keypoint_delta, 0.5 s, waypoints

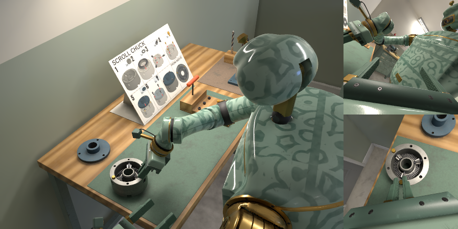R -117 822 741, -50 86 0, -2 -1 100, 11. L -49 723 520, 73 -21 65, 51 -47 -72, 110. Base. Camera 897, -1 62 79, 100 2 0

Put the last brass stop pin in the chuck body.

R500499501501499486500499512 L500500500 B500500500
